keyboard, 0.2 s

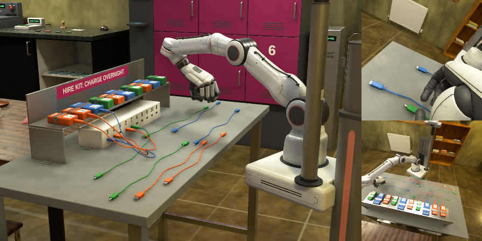R 108 550 2203, 9 98 16, 87 -1 -49, 7, tips 24 46 155, 25 87 157, 9 62 105, -14 57 93, -30 56 84. Base. Camera 1401, 0 28 96, 100 0 0

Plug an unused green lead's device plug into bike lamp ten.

> a2 f19 w8
